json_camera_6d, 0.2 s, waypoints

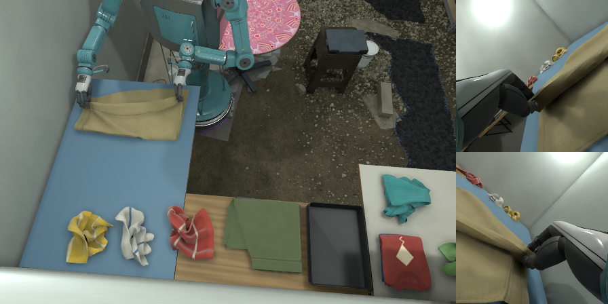R -660 -219 1360, -7 85 52, -6 52 -85, 0, tips 15 36 125, 22 51 126, 1 51 126. L -231 -256 1383, -6 85 52, 7 -51 86, 0, tips 17 -42 122, 16 -58 125, 4 -55 125. Base. Camera 1213, 2 -40 -92
{"right": {"position": [-0.660, -0.219, 1.360], "rotation": [0.996, 0.092, -0.019, -0.064, 0.516, -0.854], "gripper": 0.000, "thumb": [0.015, 0.036, 0.125], "index": [0.022, 0.051, 0.126], "middle": [0.001, 0.051, 0.126]}, "left": {"position": [-0.231, -0.256, 1.383], "rotation": [-0.995, -0.091, 0.028, 0.071, -0.513, 0.856], "gripper": 0.000, "thumb": [0.017, -0.042, 0.122], "index": [0.016, -0.058, 0.125], "middle": [0.004, -0.055, 0.125]}, "base": [0.000, 0.000, 0.000]}

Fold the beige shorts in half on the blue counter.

{"right": {"position": [-0.659, -0.220, 1.360], "rotation": [0.996, 0.092, -0.018, -0.063, 0.517, -0.854], "gripper": 0.000, "thumb": [0.019, 0.067, 0.110], "index": [0.018, 0.029, 0.114], "middle": [0.005, 0.040, 0.119]}, "left": {"position": [-0.231, -0.256, 1.382], "rotation": [-0.995, -0.091, 0.028, 0.071, -0.514, 0.855], "gripper": 0.000, "thumb": [0.019, -0.065, 0.111], "index": [0.020, -0.038, 0.117], "middle": [0.005, -0.046, 0.120]}, "base": [0.000, 0.000, 0.000]}
